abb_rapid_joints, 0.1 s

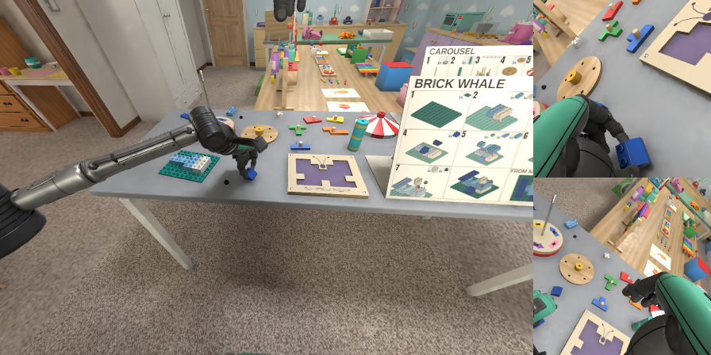R joints 138 15 -74 77 -99 103 -119, 545 15 394, 0 0 -100, 100 0 0, 96, tips 15 -12 123, 21 106 124, 4 106 125, -13 107 122, -28 104 102. L joints 87 44 -73 103 54 -67 42, 613 104 33, 0 0 -100, -95 30 0, 14, tips 15 -26 124, 17 -66 125, 6 -44 70, -10 -40 62, -21 -39 56. Torso joints 128. Base. Head 5 28. Camera 216 8 402, 71 8 -70, 8 -100 -2
T_ROB_R: MoveAbsJ [137.9,14.5,-74.3,77.2,-98.7,102.5,-119.1], vmax, fine, tool0;
T_ROB_R: g_MoveTo 96.0;
T_ROB_R: Set_thumb [14.9,-12.0,123.1];
T_ROB_R: Set_index [21.1,105.6,124.2];
T_ROB_R: Set_middle [3.9,106.3,125.3];
T_ROB_R: Set_ring [-12.5,106.7,121.6];
T_ROB_R: Set_little [-28.2,104.4,102.2];
T_ROB_L: MoveAbsJ [87.4,44.3,-73.5,102.6,53.6,-66.7,42.0], vmax, fine, tool0;
T_ROB_L: g_MoveTo 13.9;
T_ROB_L: Set_thumb [15.0,-25.9,123.9];
T_ROB_L: Set_index [17.2,-65.9,125.1];
T_ROB_L: Set_middle [6.2,-43.7,69.9];
T_ROB_L: Set_ring [-9.8,-40.2,61.8];
T_ROB_L: Set_little [-20.6,-39.2,55.7];
Set_torso [127.8];
Set_base [0.0,0.0,0.0];
Set_head [4.9,28.1];

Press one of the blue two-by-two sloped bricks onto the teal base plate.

T_ROB_R: MoveAbsJ [137.8,14.5,-74.4,77.1,-98.7,102.5,-119.1], vmax, fine, tool0;
T_ROB_L: MoveAbsJ [89.3,43.2,-72.0,98.9,53.9,-69.6,43.6], vmax, fine, tool0;
T_ROB_L: g_MoveTo 0.0;
T_ROB_L: Set_thumb [18.3,-55.9,113.1];
T_ROB_L: Set_index [19.9,-36.1,112.7];
T_ROB_L: Set_middle [6.2,-43.7,68.0];
T_ROB_L: Set_ring [-9.8,-40.3,59.7];
T_ROB_L: Set_little [-20.6,-38.9,53.7];
